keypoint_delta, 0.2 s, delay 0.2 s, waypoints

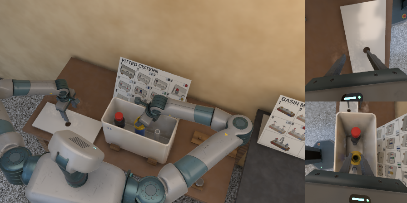R -9 1383 725, -32 93 17, 48 0 88, 32. L -405 1575 870, 0 100 0, -36 0 -93, 85. Base. Camera 1643, 3 85 52, 100 -4 0

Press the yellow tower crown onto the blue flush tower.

R499514501508501509496502486 L500500500501500500500500500 B500500500
